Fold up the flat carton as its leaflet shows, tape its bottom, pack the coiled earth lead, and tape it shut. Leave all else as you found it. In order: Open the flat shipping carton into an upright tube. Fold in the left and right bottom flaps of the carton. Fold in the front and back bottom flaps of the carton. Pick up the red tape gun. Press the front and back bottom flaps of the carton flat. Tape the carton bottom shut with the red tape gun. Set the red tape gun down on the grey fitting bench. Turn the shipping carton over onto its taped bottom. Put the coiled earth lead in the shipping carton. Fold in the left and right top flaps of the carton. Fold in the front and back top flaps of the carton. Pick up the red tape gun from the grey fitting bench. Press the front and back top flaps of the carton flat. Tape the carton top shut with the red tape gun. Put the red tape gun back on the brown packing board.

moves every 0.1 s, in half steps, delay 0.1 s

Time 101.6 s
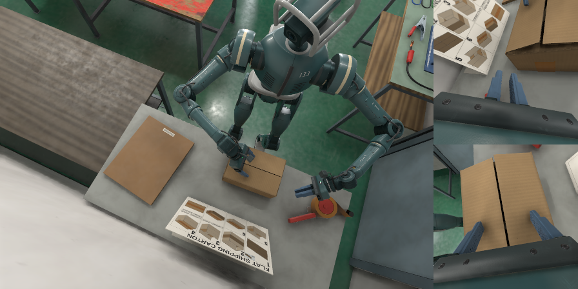C572 R548763305558578478466499406091e470727376 L598759271418552478518561577016e694724338

R498444506 L544506475524478482500
R494438506500500500500 L546504476526478482500
R481438511498506496500 L544504475526476480500
R467440517495514492500 L544504475524476480500e489474483
R454452528493522485500 L544504477524478480500
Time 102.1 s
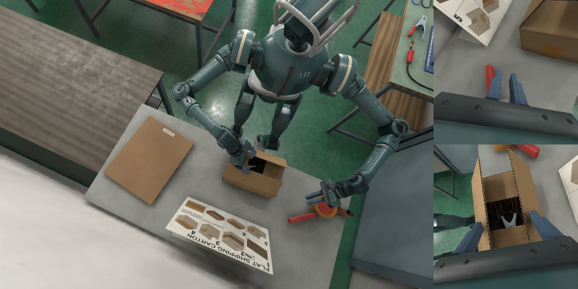C572 R546748306558578477464500407092e468721376 L611760264434571476508538592016e694719335

R445466534491526481500 L544502477526478480500
R449478530491524483500 L544504477526478482500
R462484523493520487500 L546504478526478482500
R481492513 L546504478526478480500
R494498504500502498500 L544502477524478480500
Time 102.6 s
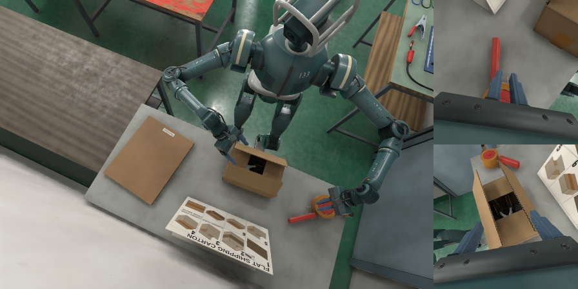C572 R533739314561568459445499417092e458720396 L623761258452586484492515599016e689714330

L538502481519480483500
L529502486515484487500
L517502493509492493500
L506500496
L502500500500500498500
